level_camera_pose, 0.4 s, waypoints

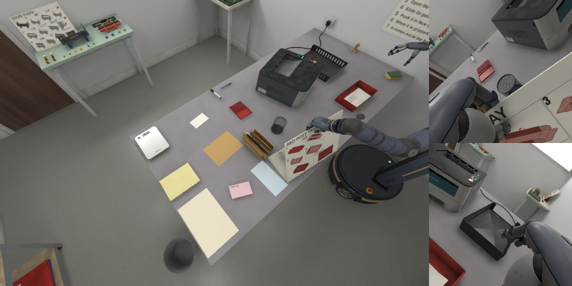R 1176 811 1057, -26 96 8, -75 -26 61, 96, tips 15 -13 123, 21 105 125, 4 106 125, -13 106 122, -28 104 102. L 512 840 534, -2 100 4, 50 4 -86, 0, tips 16 -38 123, 22 -53 123, 6 -52 124, -12 -53 122, -27 -61 109. Base. Camera 1084, -4 87 49, 100 4 0
R794703514474596508425474561096t500500500i500500500m500500500r500500500l500500500 L628710383498600504550504414000t500500500i500500500m500500500r500500500l500500500 B500500500

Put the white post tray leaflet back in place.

Ri500501500 L635707377497600504554505416000t504468483i498513494m499509495r501507496l501502499
